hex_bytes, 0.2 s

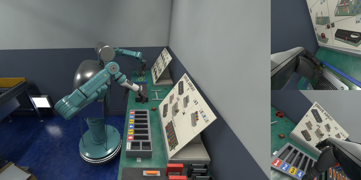R -25 461 654, 0 100 0, 98 0 -19, 96, tips 15 -12 123, 21 106 124, 4 106 125. L 80 639 1548, 0 100 0, -43 0 -90, 14, tips 16 -32 124, 24 -61 125, 6 -61 125. Base. Camera 701, -1 52 86, 100 3 0

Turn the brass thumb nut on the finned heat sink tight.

8008008008008008000008008008008008008008008008007F580C8017E37F9D5FFFF800800800800800800800800800800800800
